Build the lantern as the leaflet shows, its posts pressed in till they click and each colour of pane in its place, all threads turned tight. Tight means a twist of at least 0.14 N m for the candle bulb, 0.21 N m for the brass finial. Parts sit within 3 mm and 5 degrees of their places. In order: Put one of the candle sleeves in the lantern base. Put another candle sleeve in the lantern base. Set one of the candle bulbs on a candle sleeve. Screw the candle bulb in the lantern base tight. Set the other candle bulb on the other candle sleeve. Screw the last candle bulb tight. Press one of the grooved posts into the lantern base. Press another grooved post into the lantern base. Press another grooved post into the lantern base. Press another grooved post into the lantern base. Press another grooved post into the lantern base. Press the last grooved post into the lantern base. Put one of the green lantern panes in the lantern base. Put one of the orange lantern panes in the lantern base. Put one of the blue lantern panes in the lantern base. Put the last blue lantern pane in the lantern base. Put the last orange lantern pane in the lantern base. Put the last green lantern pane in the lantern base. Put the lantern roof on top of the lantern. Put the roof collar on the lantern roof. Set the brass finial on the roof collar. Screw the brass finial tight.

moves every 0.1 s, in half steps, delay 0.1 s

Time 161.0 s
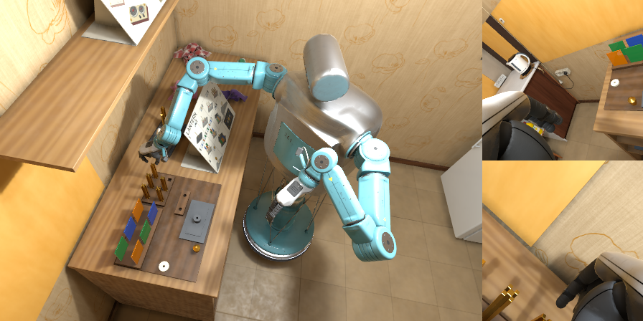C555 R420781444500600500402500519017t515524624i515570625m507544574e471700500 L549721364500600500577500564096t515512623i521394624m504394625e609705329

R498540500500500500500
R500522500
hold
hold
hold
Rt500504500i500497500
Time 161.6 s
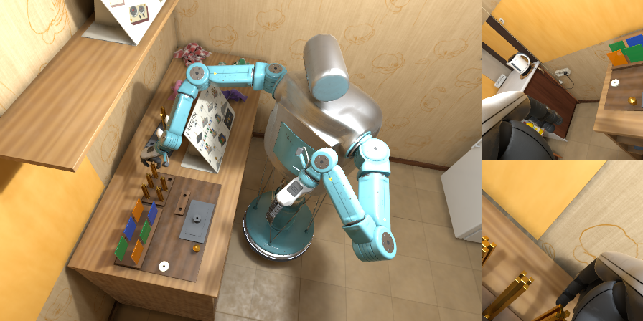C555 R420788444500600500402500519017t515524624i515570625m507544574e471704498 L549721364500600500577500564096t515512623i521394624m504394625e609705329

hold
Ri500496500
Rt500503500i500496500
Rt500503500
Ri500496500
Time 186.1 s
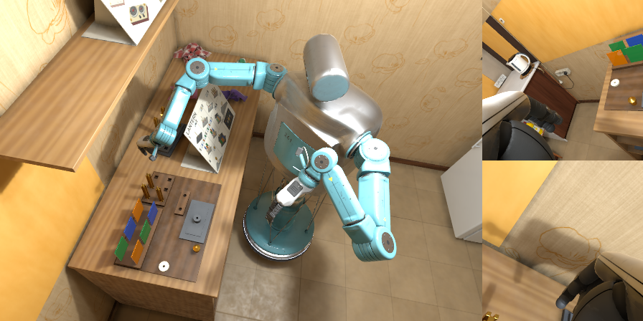C555 R420767443500600501414500551017t515524624i515569625m507543574e471696492 L549721364500600500577500564096t515512623i521394624m504394625e609705329

R490544458498462502500
R492556470498466502500
R494562482500478500500
R498562494
R498554500
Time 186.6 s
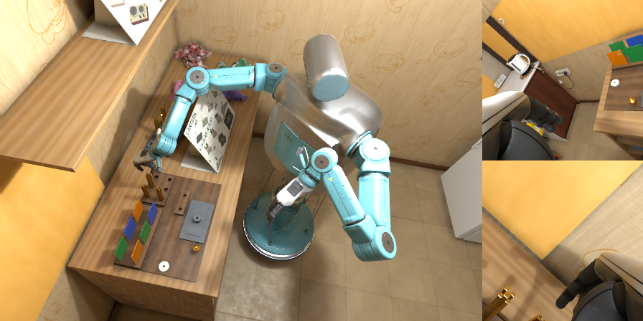C555 R417779431500600500402500519017t515524624i515569625m507543574e471702487 L549721364500600500577500564096t515512623i521394624m504394625e609705329

R498542500498500502500
R500524500
hold
hold
hold
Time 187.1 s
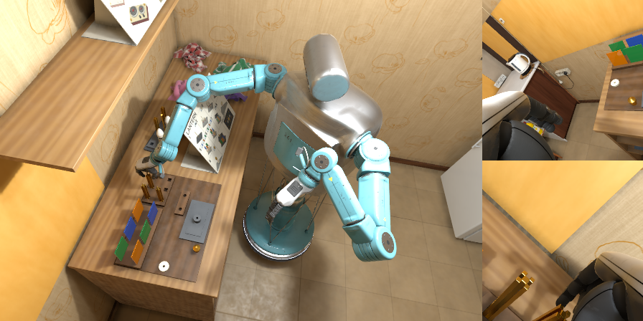C555 R417788430500600500402500519017t515524624i515569625m507543574e472708485 L549721364500600500577500564096t515512623i521394624m504394625e609705329

Rt500505500i500496500
hold
R498498500t500505500i500496500
Rt500504500i500496500
Rt500504500i500496500
Rt499504500i500495500
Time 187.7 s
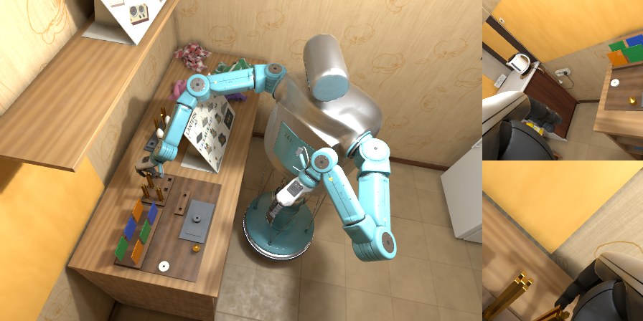C555 R417788430500600500402500519009t516530624i515565625m507543574e472707485 L549721364500600500577500564096t515512623i521394624m504394625e609705329

Rt499504500i500495500
Rt500504500i501495500
Rt500502499i500498499
Rt501505498i501495498m500500499
Rt501509497i501491497m500500497
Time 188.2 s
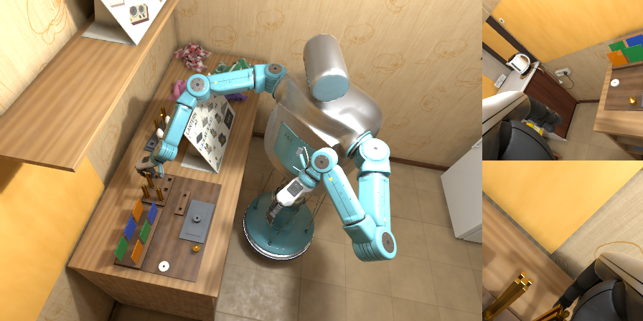C555 R417788430500600500402500519004t515533625i516560626m507543574e472707485 L549721364500600500577500564096t515512623i521394624m504394625e609705329

R500498500t501510497i501490497
R502482500t501510497m500500497
R500462504m500500497e496472512
R498446514500502500500m500500497
R494442530m500500497
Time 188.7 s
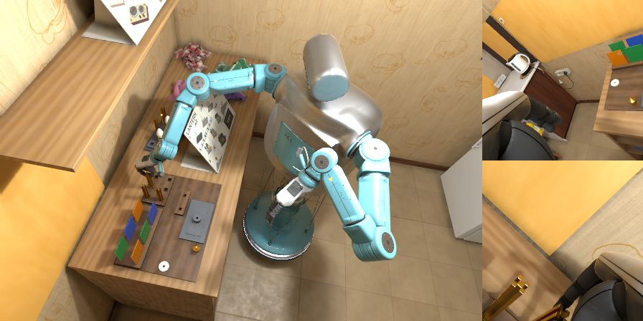C555 R417784431499600500402500519003t515534624i516559625m507543570e472705486 L549721364500600500577500564096t515512623i521394624m504394625e609705329

R490452560500504500500
R484468590500506500500m500500497
R482482610500506500500
R480490614500504500500m500500497e510488592
R482496614502504500500e514492584
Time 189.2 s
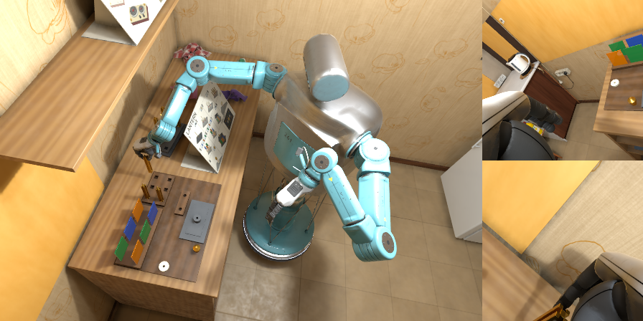C555 R415774445499600500402499522003t515534624i516559625m507544566e471699503 L549721364500600500577500564096t515512623i521394624m504394625e609705329

R482498612502504500500e520494582
R482498614500506500500m500501499e524500580
R480498614500506502500e526502574
R480508608500506502500
R484522596500504500500
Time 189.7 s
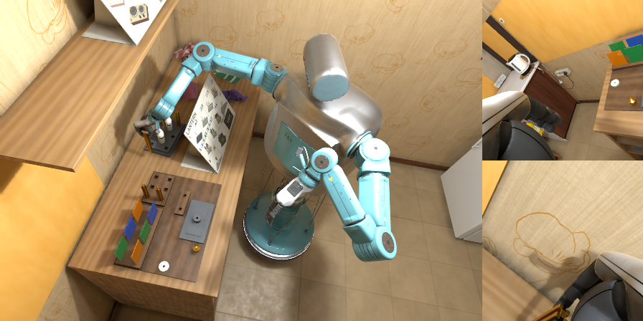C555 R410773475499600500404499526003t515534624i516559625m507544563e477698525 L549721364500600500577500564096t515512623i521394624m504394625e609705329

R488532568502504500500
R494536538502504500500
R498524514
hold
hold
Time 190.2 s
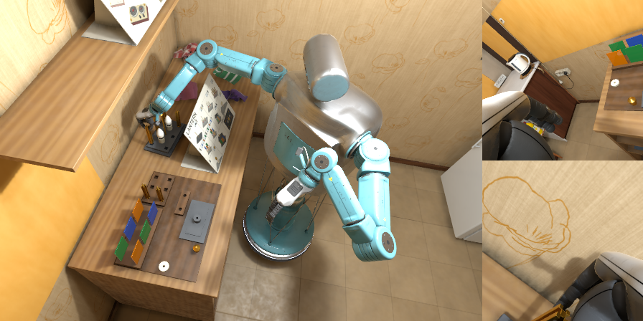C555 R407780493498600501405498530003t515534624i516559625m507545563e480700531 L549721364500600500577500564096t515512623i521394624m504394625e609705329

hold
hold
hold
R500500498
hold
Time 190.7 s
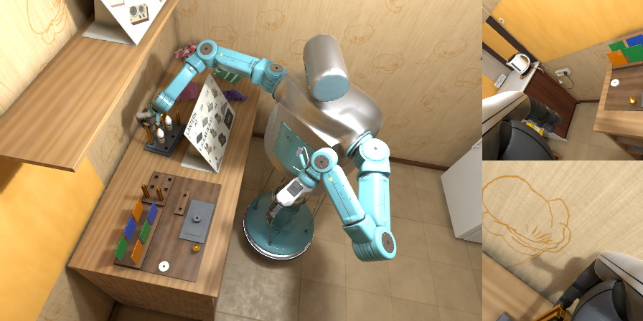C555 R407780493498600501405498530003t515534624i516559625m507545563e480700531 L549721364500600500577500564096t515512623i521394624m504394625e609705329

R500500498
hold
hold
hold
R500500502500502502500
